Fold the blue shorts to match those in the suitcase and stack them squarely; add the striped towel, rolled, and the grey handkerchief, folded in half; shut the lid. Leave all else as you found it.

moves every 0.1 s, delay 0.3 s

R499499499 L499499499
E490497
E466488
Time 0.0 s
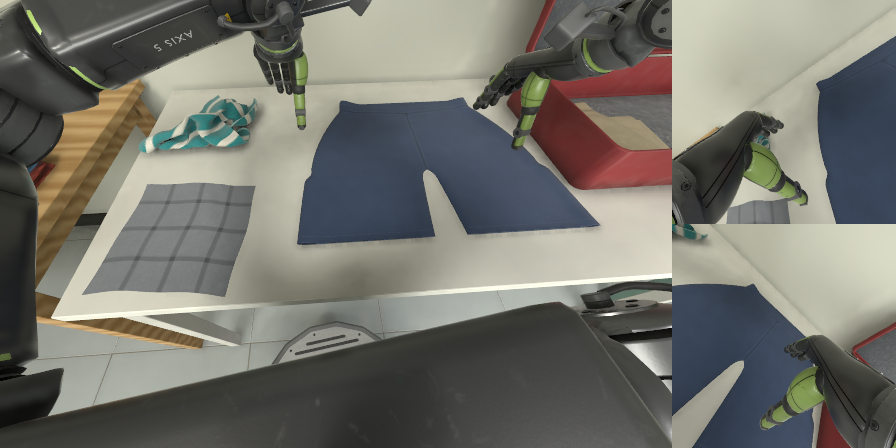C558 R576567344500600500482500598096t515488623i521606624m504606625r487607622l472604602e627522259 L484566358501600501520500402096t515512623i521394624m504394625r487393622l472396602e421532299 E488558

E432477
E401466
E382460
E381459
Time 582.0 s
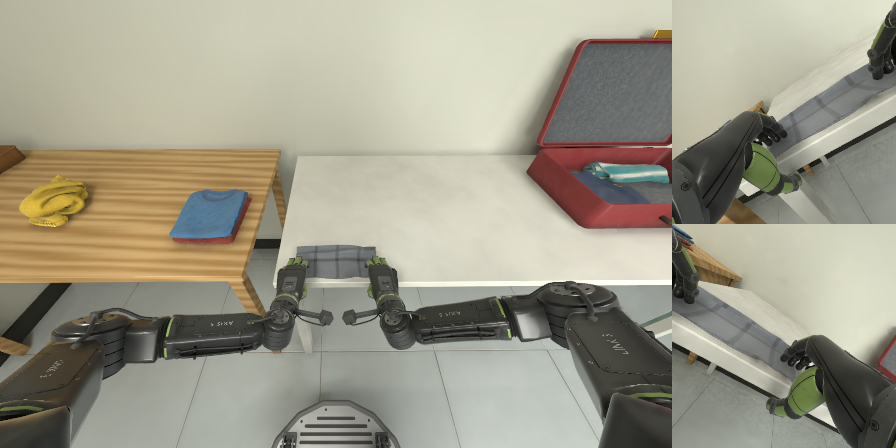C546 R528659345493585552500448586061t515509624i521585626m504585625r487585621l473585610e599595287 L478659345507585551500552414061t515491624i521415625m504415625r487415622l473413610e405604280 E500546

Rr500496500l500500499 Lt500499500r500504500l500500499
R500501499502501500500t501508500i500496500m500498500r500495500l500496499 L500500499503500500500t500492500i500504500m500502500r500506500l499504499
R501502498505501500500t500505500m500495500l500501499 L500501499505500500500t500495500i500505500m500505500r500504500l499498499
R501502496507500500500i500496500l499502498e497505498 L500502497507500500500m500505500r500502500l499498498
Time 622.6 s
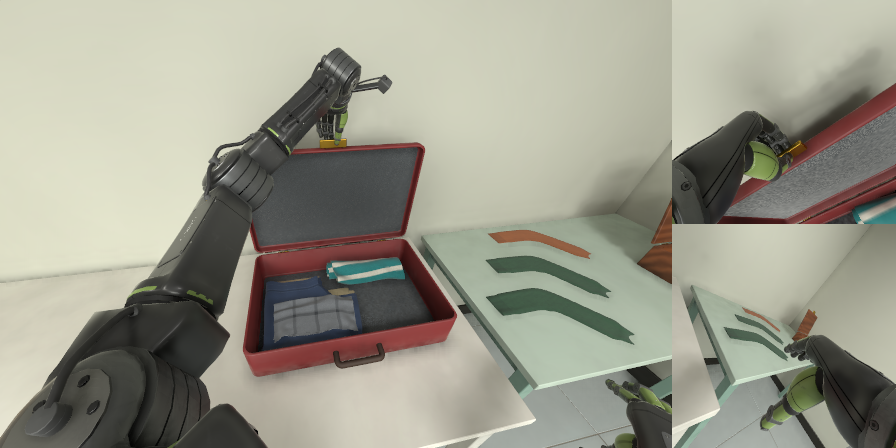C535 R623631287530587540553450569096t515487623i522606624m504607626r487607622l472604602e625574184 L501549425496598521516522404003t516459622i520441625m504440624r488440621l472442609e461544342 E537534

L501501484503500500500
L502502479505500501500
L503503474507500501500
L503504470507500501500e480508499
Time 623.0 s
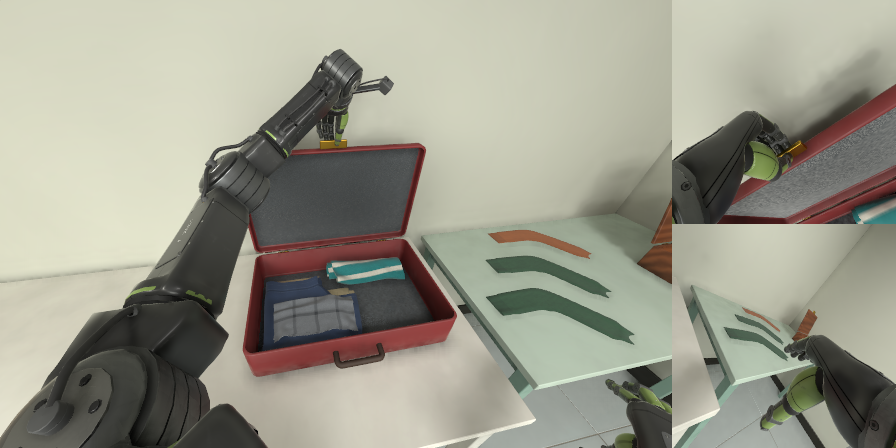C535 R623631287530587540553450569096t515487623i522606624m504607626r487607622l472604602e625574184 L502549421496597524517525405003t516459622i520441625m504440625r488439621l472442609e457546342 E537534

L504506467508500502500
L504508465509500502500
L504509464509500501500
L504511464509500501500
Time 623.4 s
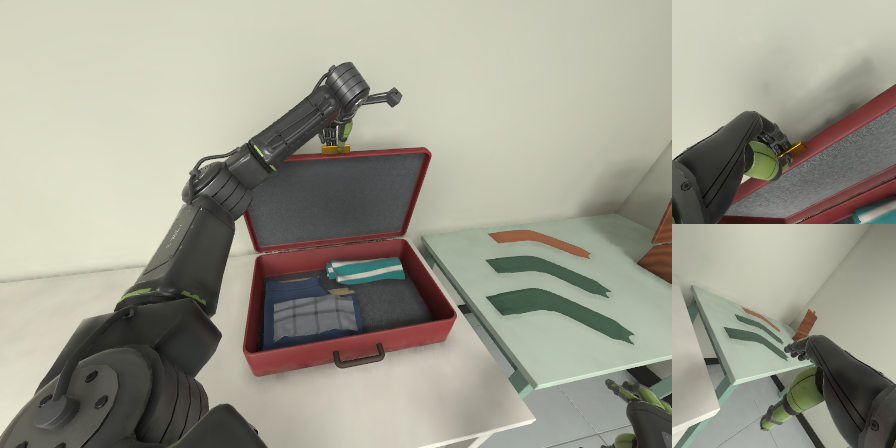C535 R623631287530587540553450569096t515487623i522606624m504607626r487607622l472604602e625574184 L504550412495594534516535408003t516459622i520441625m504440625r488440621l472442609e451550342 E537534

L504513464509499502500
L504514464509499502500
L503515465509500502500
L503516467509500502500e501504500
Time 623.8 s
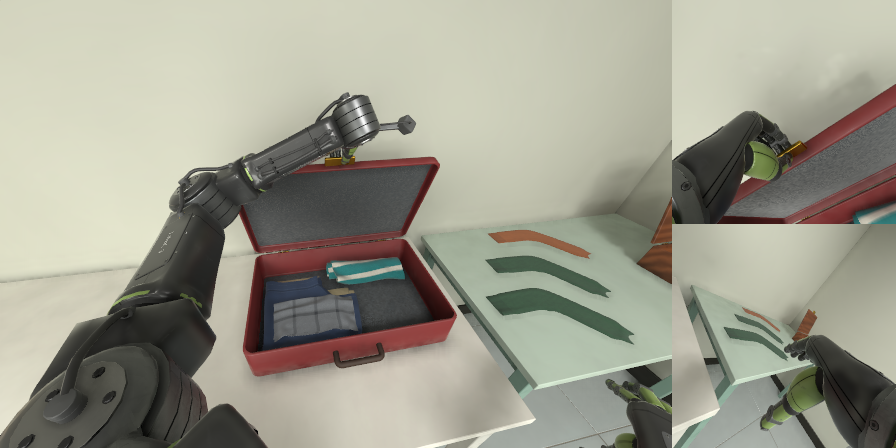C535 R623631287530587540553450569096t515487623i522606624m504607626r487607622l472604602e625574185 L507554395492586550515550415003t516459622i520441625m504440624r488440621l472442609e444555342 E537534

L502514473507499501500e499494500
L502512477506500501500e499475498
L501511480505500501500e500458495
L500512480505499501500e505451493
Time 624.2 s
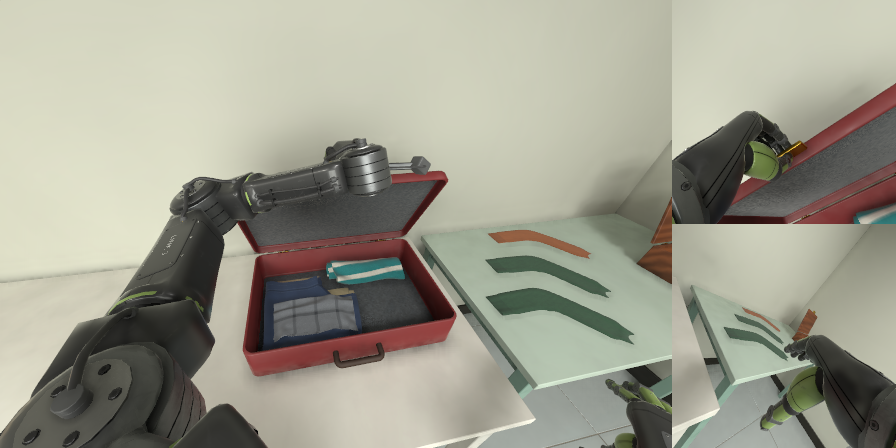C535 R623631287530587540553450569096t515487623i522606624m504607626r487607622l472604602e625574185 L509560382490579561513562423003t516459622i520441625m504440624r488440621l472442609e443556342 E537534

L500514479505499501500e513447490
L500515479505499501500e522447487
L499515480506499501500e531450485
L498515481506499502500e537457484
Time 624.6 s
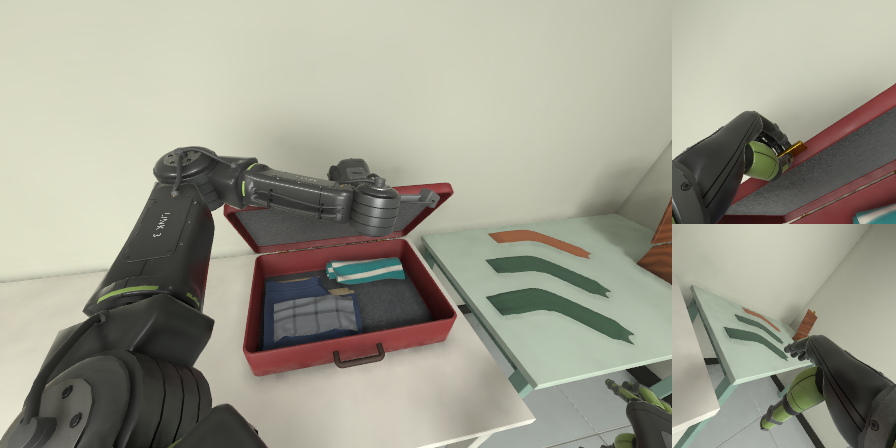C535 R623632287530587540553450569096t515487623i522606624m504607626r487607622l472604602e625574185 L511565373489573568512569428003t516459622i520441625m504440624r488440621l472442609e446536339 E537534

L497513484505499501500e537467484
L497510487504498501500i500511496r499501500l500501500e532478487
L496506493e519489493
Le507496497
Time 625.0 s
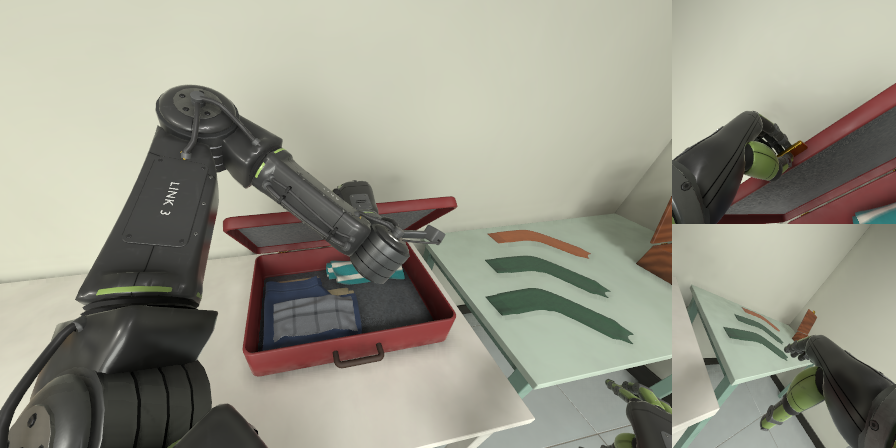C535 R623632287530587540553450569096t515487623i522606624m504607626r487607622l472604602e624574185 L512571365488566574511575435003t516459622i520441625m504440624r488440621l472442609e456521334 E537534

hold
hold
L497500500498499500500
L499501499496500499500
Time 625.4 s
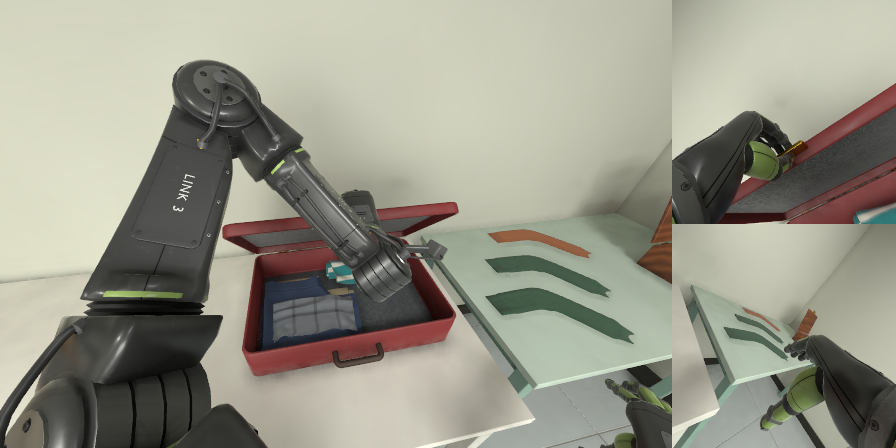C535 R622631287530587540553450569096t515487623i522606624m504607626r487607622l472604602e624574185 L512573363487564576511577437003t517459622i521441625m504441624r487440622l472443609e465515330 E537534

L500501498495500499500t498488495r501502500
L501501499495500499500
L501501500
hold
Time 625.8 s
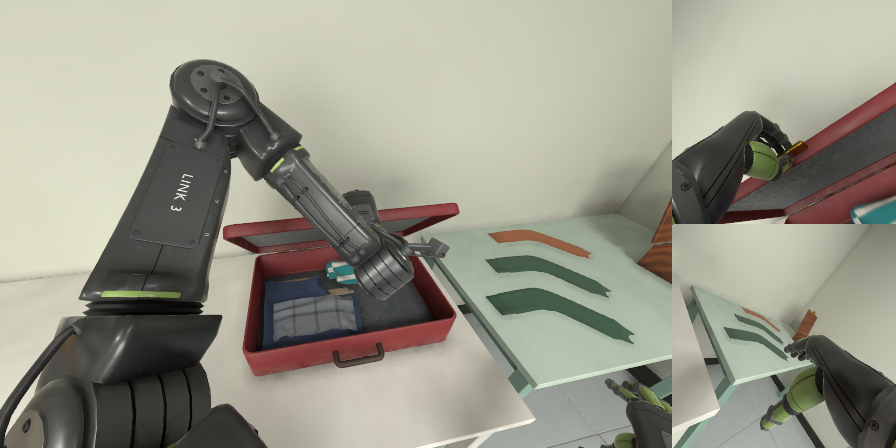C535 R623631287530587540553450569096t515487623i522606624m504607626r487607622l472604602e625574185 L513574362488568573511574433003t517459622i521441625m504441624r487440622l472443609e464515330 E537534

hold
hold
hold
L499499502 B499499500
L499499504 B498498500
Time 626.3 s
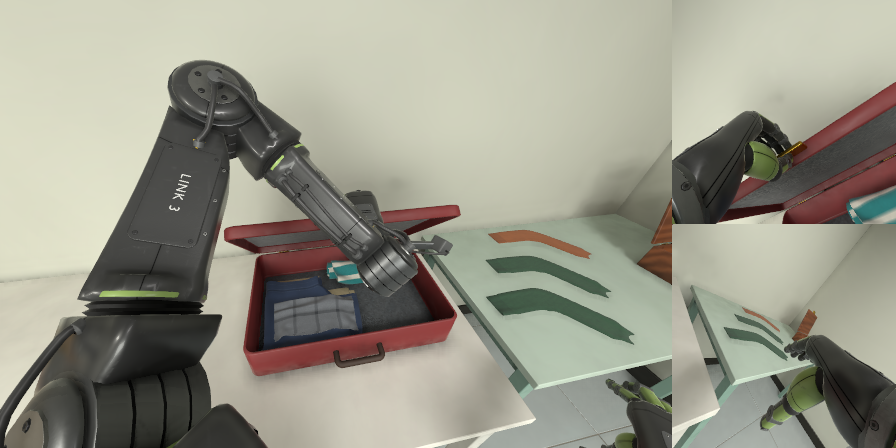C535 R623631287530587540553450569096t515487623i522606624m504607626r487607622l472604602e625574185 L514574362488570571512572431003t516460622i521442625m504441624r488441622l472443609e464515331 E537534

L499499506 B497496500
L498499507 B496495500
L498500508 B495494500
L498500510 B494494500
L498499511 B493493500
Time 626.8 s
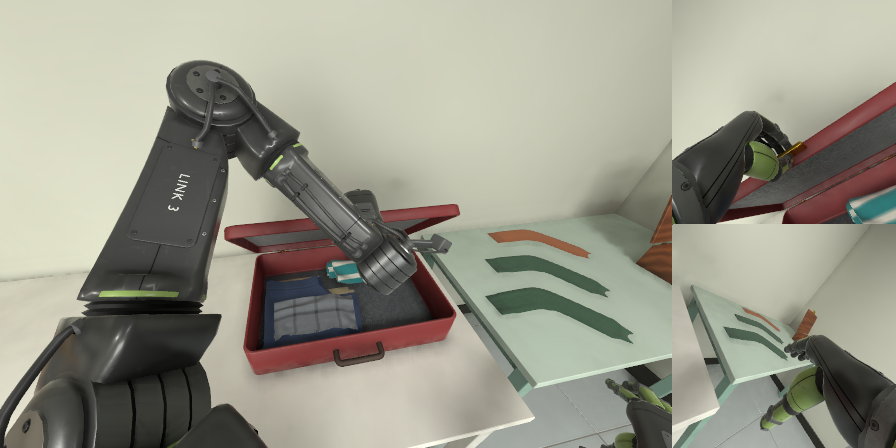C535 R623631287530587540553450569096t515487623i522606624m504607626r487607622l472604602e625574184 L514574363488570571512572431003t516460622i521442625m504441624r488441622l472443609e464515330 E537534

L497499513 B492492499
L497500514t500486495i500509497m500502500r500502499 B491491499
L497500514e496500500 B490490500
L497500515 B490489500
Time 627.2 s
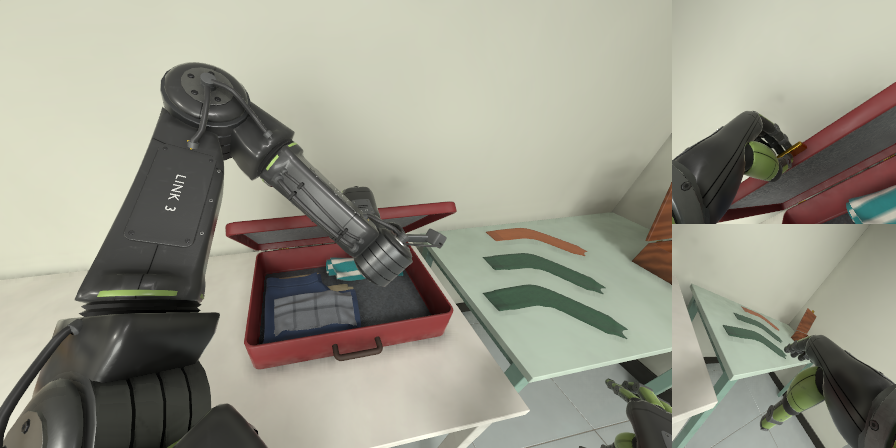C535 R623631287530587540553450569096t515487623i522606624m504607626r487607622l472604602e625574184 L513574367488570571512572431003t515460622i521442624m504441624r488441622l472443609e461516331 E537534

L497499516 B490489500
L497499517 B490489500
L497499518 B489488500
L497500517 B488488500
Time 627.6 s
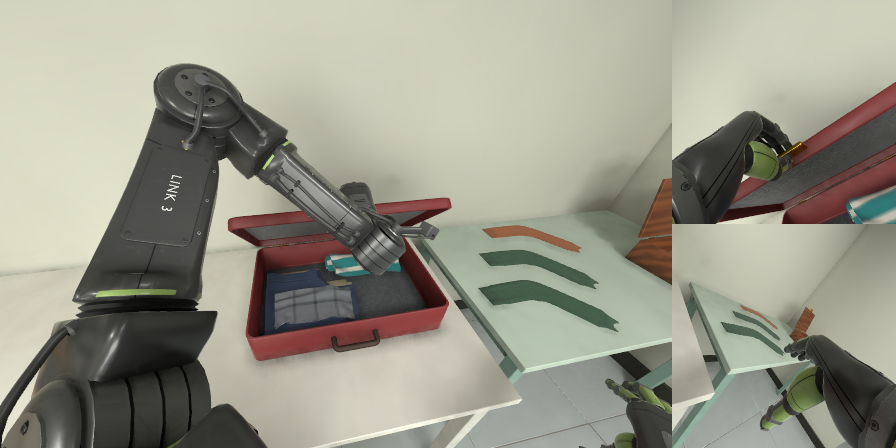C535 R623631288530587540553450569096t515487623i522606624m504607626r487607622l472604602e625574184 L512574373488570571512572431003t515460623i521442625m504441625r488441622l472443609e458517331 E537534

L497500517 B488488500
L496500517 B489488500
L496499517 B489488500
L497499517e498500500 B489488500
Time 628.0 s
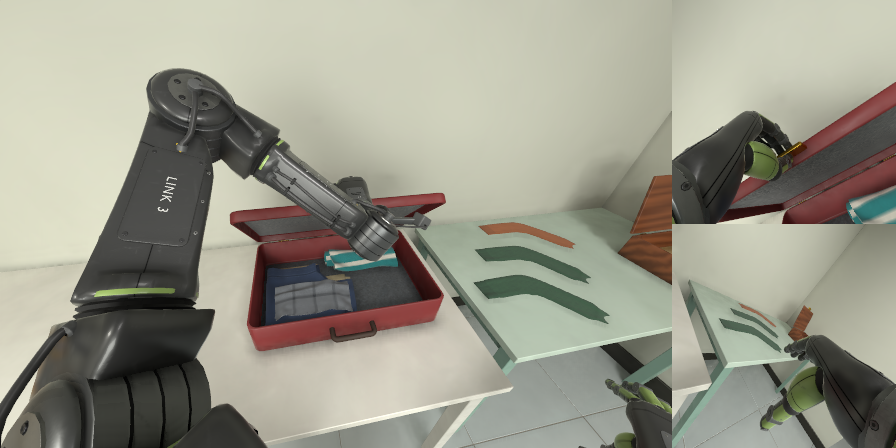C535 R623632288530587540553450569096t515487623i522606624m504607626r487607622l472604602e625574184 L511574380488570571512572431003t515460623i521442625m504441625r488441621l472443609e456518331 E537534

L496499516 B489489500
L497499516 B490489500
L497499515 B491490499
L497499514t501485494r500501500 B491491499
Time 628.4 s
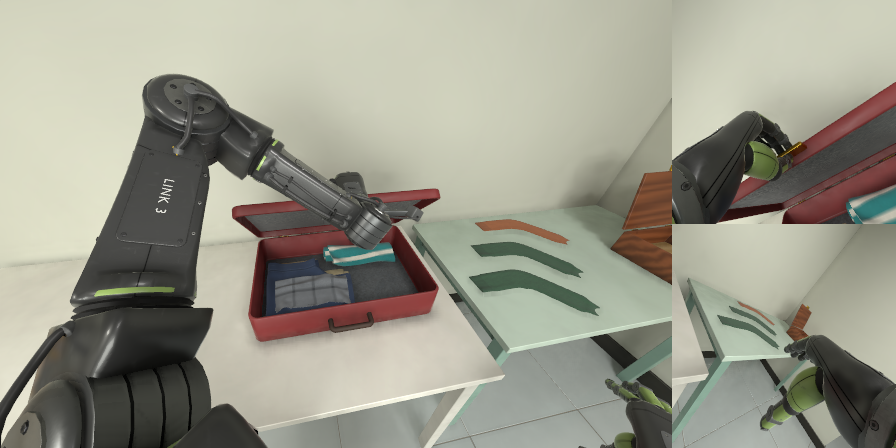C535 R623631288530587540553450569096t515487623i522606624m504607626r487607622l472604602e625574184 L510574387488570571512572431003t515460623i522442625m504441625r488441621l472443609e454519332 E537534

L498500513 B491491500
L498499511 B492492500
L498500510 B493493500
L498499509 B494494500
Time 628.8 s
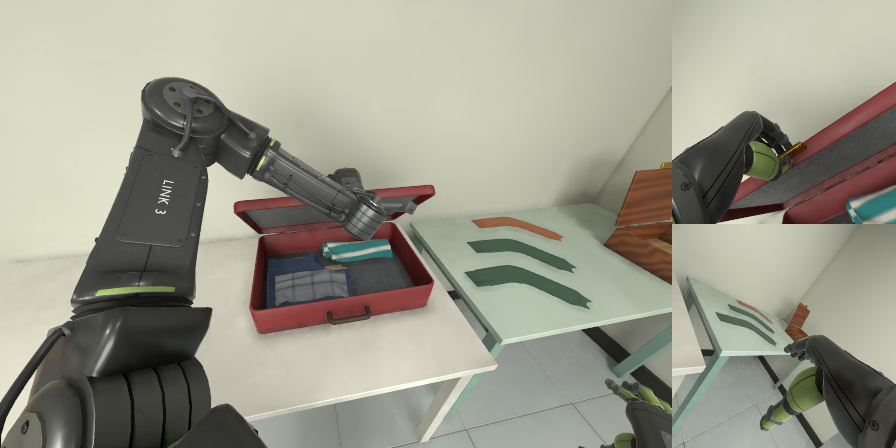C535 R623632288530587540553450569096t515487623i522606624m504607626r487607622l472604602e625574185 L509574393488570571512572431003t515460623i522442625m504441625r488441622l472443609e452520333 E537534

L498499507 B496494500
L498499506 B497496500
L499499504 B497497500
L499500503
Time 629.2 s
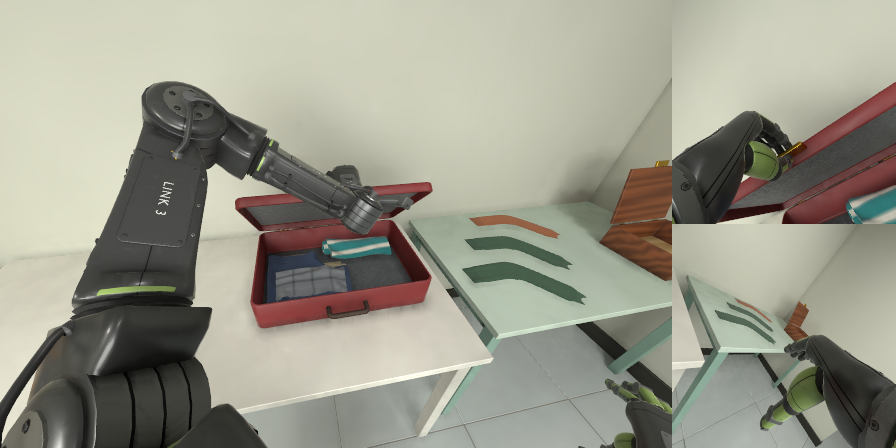C535 R623632288530587540553450569096t515487623i522606624m504607626r487607622l472604602e625574185 L508574397488570571512572431003t515460623i522442625m504441625r487441622l472443609e452521333 E537534

hold
hold
hold
Le496507503
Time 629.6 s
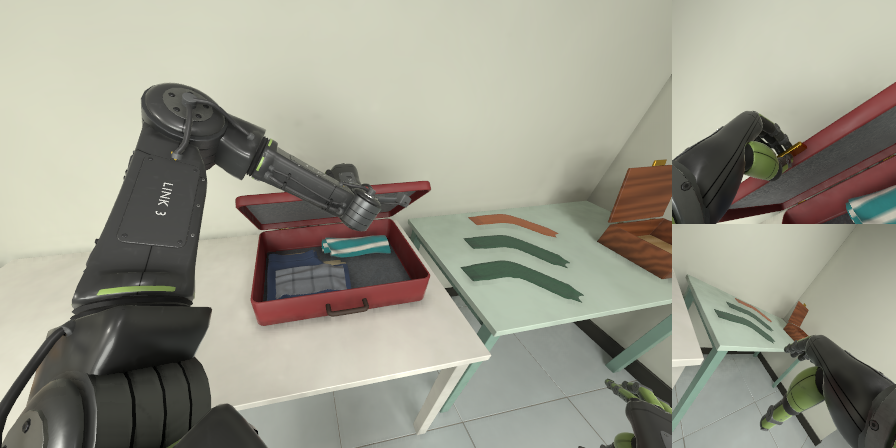C535 R623632288530587540553450569096t515487623i522606624m504607626r487607622l472604602e625574185 L508574399488569571512572432003t515460623i522442625m504441625r487441622l472443609e451521334 E537534

L500500500e489519508
Le485528511
L500500500e485531510
Le487532509
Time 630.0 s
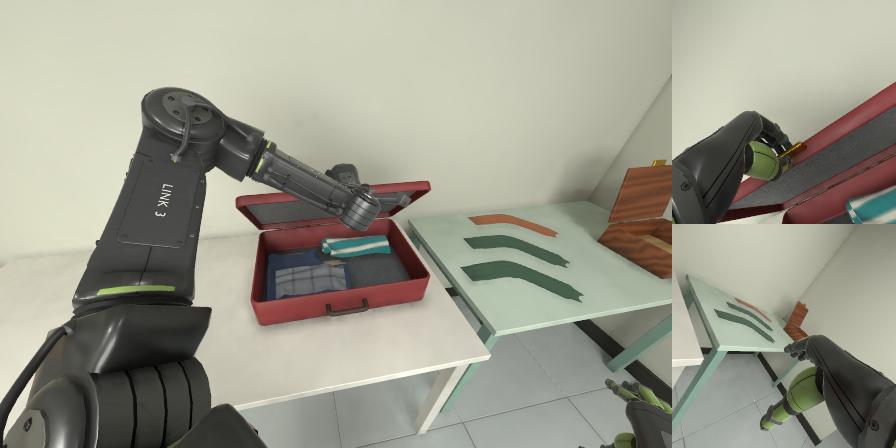C535 R623632288530587540553450569096t515487623i522606624m504607626r487607622l472604602e625574185 L508574399488569571512572432003t515460623i522442625m504441625r487441622l472443609e451522334 E537534

L501500500e489532508
Le491529506
Lt503485494m501502499e493529505
L501500500500501500500e494528504
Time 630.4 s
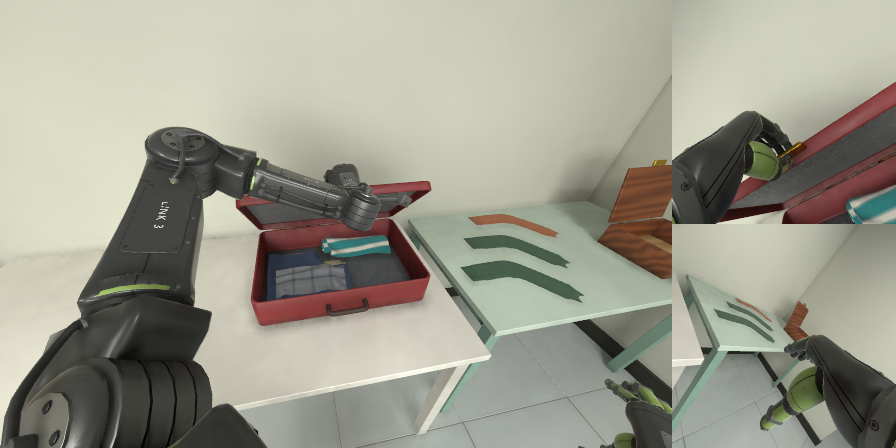C535 R623632287530587540553450569096t515487623i522606624m504607626r487607622l472604602e625574185 L508574399487570571512572431003t515460623i522442625m504441625r487441622l472443609e444538339 E537534

Le496527503
Le496526502
Le499527502
L502499500e500526502
